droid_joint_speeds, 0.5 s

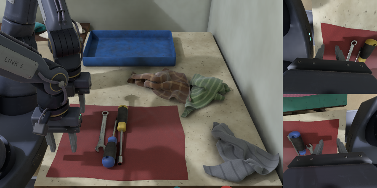R joints -24 14 5 135 -27 44 -39, 271 -113 42, 0 0 -100, -100 -1 0, 44. L joints -29 23 12 130 -28 46 -26, 271 50 42, -1 0 -100, 100 0 -1, 36. Torso joints 399. Base. Camera 483 -653 611, -1 81 -59, 100 1 0

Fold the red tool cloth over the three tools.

[-0.02, 0.13, -0.06, 0.05, -0.14, -0.16, 0.14, 0.68, -0.02, 0.11, -0.06, 0.05, -0.10, -0.15, 0.09, 0.67, 0.000, 0.000, 0.000, 0.000]
